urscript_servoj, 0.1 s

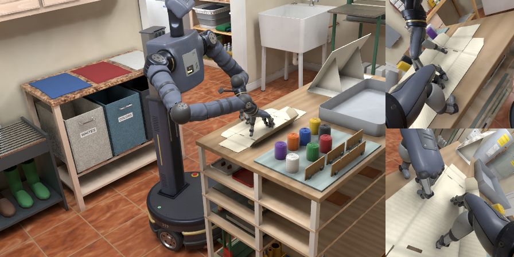R joints 63 34 -80 97 78 -49 -17, 507 -24 14, 3 3 -100, 27 96 4, 96, tips 14 -15 122, 21 108 123, 4 107 125, -13 108 121, -28 103 103. L joints 22 33 -54 129 21 -73 28, 392 37 -2, 6 -4 -100, -77 63 -7, 26, tips 17 -19 106, 16 -75 107, 6 -43 74, -10 -40 67, -22 -39 60. Torso joints 673. Base. Camera 1312 -1674 973, -53 72 -45, 83 55 -9
servoj([1.1024, 0.5998, -1.4012, 1.6856, 1.3529, -0.8469, -0.3049]) # right
rq_move(0) # right
set_thumb([0.014, -0.015, 0.122]) # right
set_index([0.021, 0.108, 0.123]) # right
set_middle([0.004, 0.107, 0.125]) # right
set_ring([-0.013, 0.108, 0.121]) # right
set_little([-0.028, 0.103, 0.103]) # right
servoj([0.3870, 0.5825, -0.9391, 2.2460, 0.3687, -1.2784, 0.4872]) # left
rq_move(187) # left
set_thumb([0.017, -0.019, 0.106]) # left
set_index([0.016, -0.075, 0.107]) # left
set_middle([0.006, -0.043, 0.074]) # left
set_ring([-0.010, -0.040, 0.067]) # left
set_little([-0.022, -0.039, 0.060]) # left
set_torso([0.673])
set_base([0.000, 0.000, 0.0000])

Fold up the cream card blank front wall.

servoj([1.0816, 0.5775, -1.4232, 1.6436, 1.3508, -0.8484, -0.3187]) # right
rq_move(11) # right
set_thumb([0.016, -0.006, 0.125]) # right
set_middle([0.002, 0.114, 0.125]) # right
set_little([-0.028, 0.105, 0.102]) # right
servoj([0.3987, 0.5752, -0.9355, 2.2076, 0.3863, -1.2565, 0.4727]) # left
rq_move(188) # left
set_index([0.016, -0.075, 0.108]) # left
set_little([-0.021, -0.039, 0.060]) # left
set_torso([0.671])
set_base([0.000, 0.000, 0.0004])
